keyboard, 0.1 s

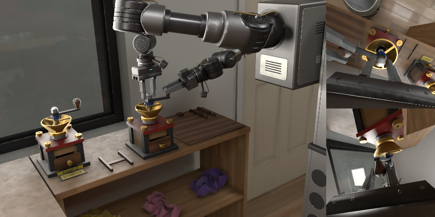R -8 442 1416, -92 34 -18, 20 0 -98, 30. L -81 444 1369, 0 100 1, -77 0 -64, 35. Base. Camera 674, -2 35 94, 100 5 0

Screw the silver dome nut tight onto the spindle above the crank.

L> x35
